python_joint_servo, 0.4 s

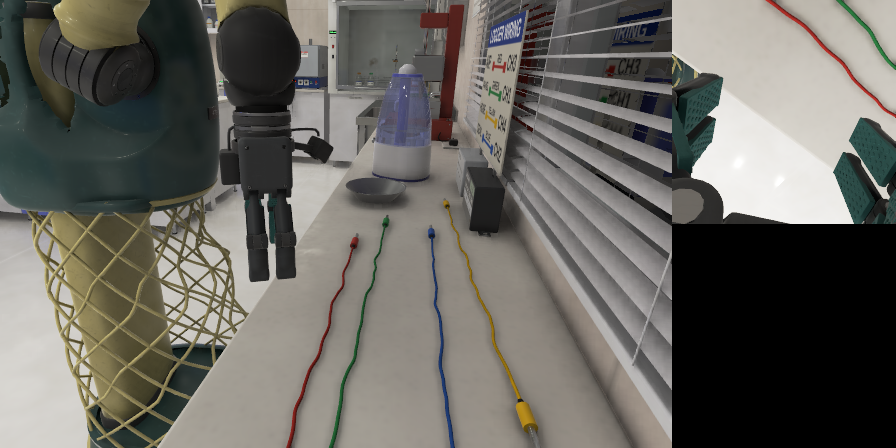R joints 151 9 -38 129 26 -23 -79, 466 -530 1017, 1 -4 -100, 31 -95 4, 96. Torso joints 687. Base. Camera 591 -979 1243, -9 92 -38, 100 10 1
arm.servo_j([2.640, 0.151, -0.666, 2.257, 0.446, -0.405, -1.384])
arm.gripper.move(0.096)
torso.move(0.687)
base.move(0.000, 0.000, 0.000)

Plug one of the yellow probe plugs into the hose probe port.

arm.servo_j([2.622, 0.061, -0.483, 2.280, 0.460, -0.360, -1.401])
arm.gripper.move(0.087)
torso.move(0.685)
